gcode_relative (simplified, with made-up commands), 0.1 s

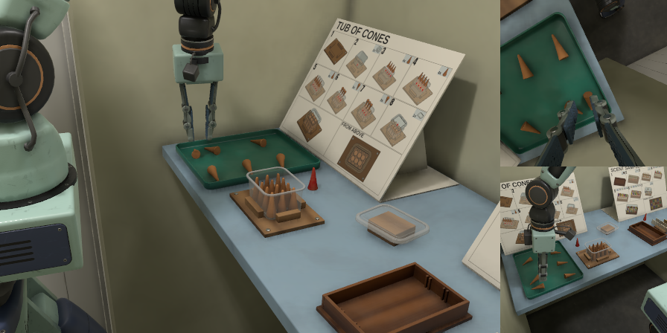R 352 374 72, 2 15 -99, -99 12 0, 26. Camera 128 -667 476, 28 86 -42, 95 -31 0

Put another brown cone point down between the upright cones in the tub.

G91 G1 X-1.8 Y4.7 Z-3.6 A0.1 B0.1 C-0.2 S26.0
